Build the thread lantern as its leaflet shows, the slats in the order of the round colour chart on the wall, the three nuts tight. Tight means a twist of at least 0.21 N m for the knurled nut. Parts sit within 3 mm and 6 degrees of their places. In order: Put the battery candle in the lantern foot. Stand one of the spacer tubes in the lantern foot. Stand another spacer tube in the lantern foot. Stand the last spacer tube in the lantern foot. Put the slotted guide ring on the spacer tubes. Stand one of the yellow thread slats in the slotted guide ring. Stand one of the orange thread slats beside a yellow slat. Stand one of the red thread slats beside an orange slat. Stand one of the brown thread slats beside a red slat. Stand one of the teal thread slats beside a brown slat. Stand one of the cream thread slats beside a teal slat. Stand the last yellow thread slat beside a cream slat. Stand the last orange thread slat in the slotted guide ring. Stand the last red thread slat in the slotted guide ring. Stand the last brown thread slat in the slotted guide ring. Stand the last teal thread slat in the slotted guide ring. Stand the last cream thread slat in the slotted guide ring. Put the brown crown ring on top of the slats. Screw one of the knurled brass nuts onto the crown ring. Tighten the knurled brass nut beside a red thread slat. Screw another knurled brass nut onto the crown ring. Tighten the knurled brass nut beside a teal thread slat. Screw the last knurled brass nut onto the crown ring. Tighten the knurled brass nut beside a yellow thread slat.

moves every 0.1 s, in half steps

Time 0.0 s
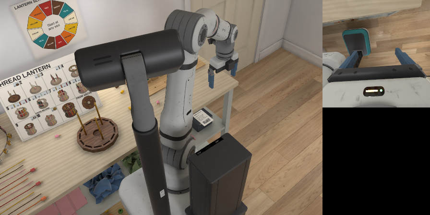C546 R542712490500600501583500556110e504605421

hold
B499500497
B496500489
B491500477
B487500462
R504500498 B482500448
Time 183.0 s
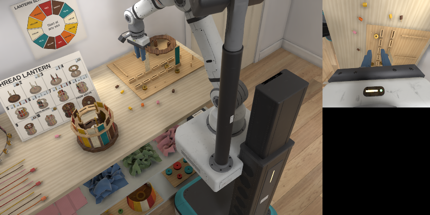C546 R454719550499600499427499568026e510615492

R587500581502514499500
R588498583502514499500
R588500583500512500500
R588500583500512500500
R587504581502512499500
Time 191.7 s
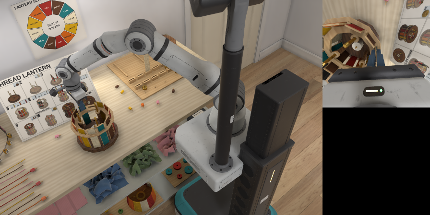C546 R384739487499600499436500577004e467641473

hold
hold
R500506500500500500522
hold
hold
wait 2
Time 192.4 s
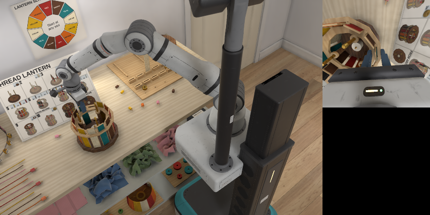C546 R384740487499600499436500577026e467641473

hold
R500490500
R503474501
R512452514
R527432535
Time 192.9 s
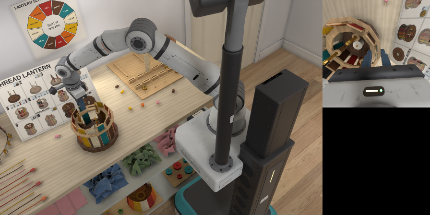C546 R385735488499600499436500577026e468639473

R545428560500502500500
R560438577
R567456587
R570470592501502497500
R574480595
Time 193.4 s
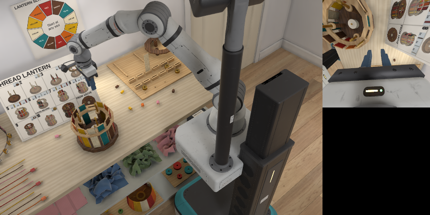C546 R399722506499600499437500577026e481628480

R574486595500502500500
R574488595500502500500
R574492595
R572496596502502499500
R575500596
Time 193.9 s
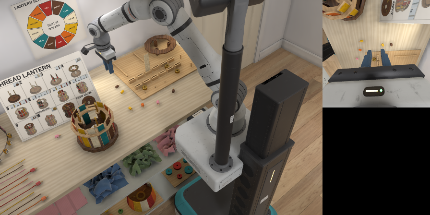C546 R417720530499600499438500578026e491623489

R575498596500502500500
R574500595500504500500
R574500595
R574502595502502499500
R574504595
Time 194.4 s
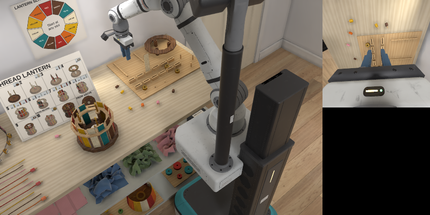C546 R435719555498600499440499580026e499623499

R572508596501502497500
R570516592
R568528589
R554540569
R530542541
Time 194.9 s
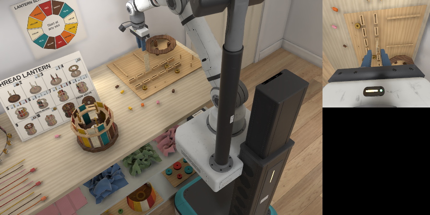C546 R452725577499600499440500580026e504627510

R512532514
R503516501
hold
hold
R499510498
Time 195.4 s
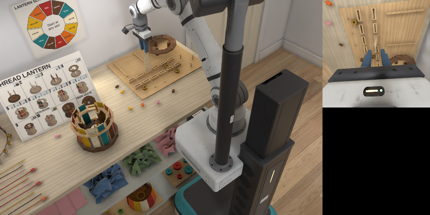C546 R454729579499600500440500580026e504629513

R499522498
R501536497
R499542498
R501540497
R500532500
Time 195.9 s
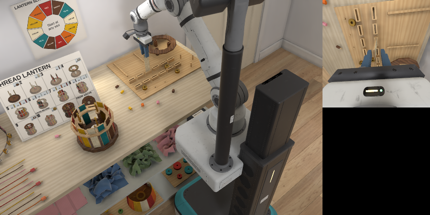C546 R454738578500600500440500580026e502631515

R500516500501500502500
hold
hold
R502498499500500500474
hold
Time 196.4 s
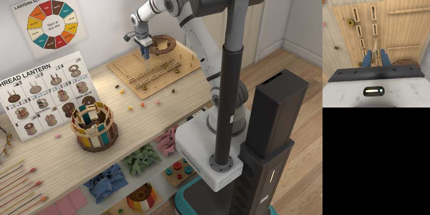C546 R454740578499600500440499580026e502632515

hold
R500500500
hold
hold
R500498500
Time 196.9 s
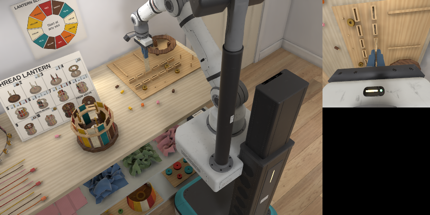C546 R454740578499600500440499580004e502632515

R500484500
R500464500
R500430500
R499406498
R495388496500502500500
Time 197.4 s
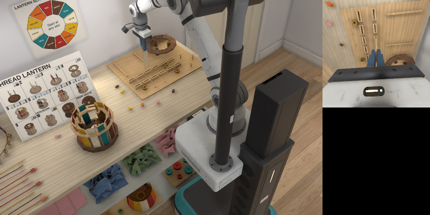C546 R454725578499600500440499580004e504628512

R492386488
R482390473499506498500
R469400457500510500500
R457414439500514500500
R448428426500516500500
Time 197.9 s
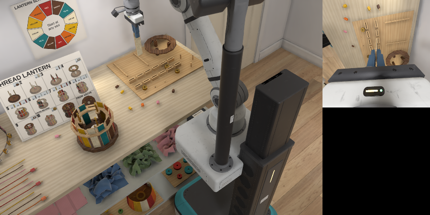C546 R447700568499600501447499585004e507620501

R441446416499516498500
R436460411498516501500
R437472409498514501500
R436478407498514501500
R434486403500514500500
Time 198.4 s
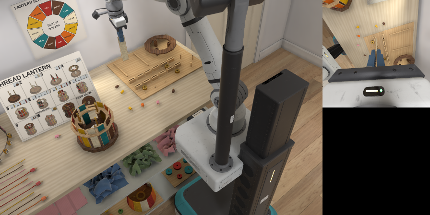C546 R431691545499600500459500591004e504616491

R432494404500514500500
R432498404500512500500
R432500404498512501500
R432504404498512501500
R432508404498514501500
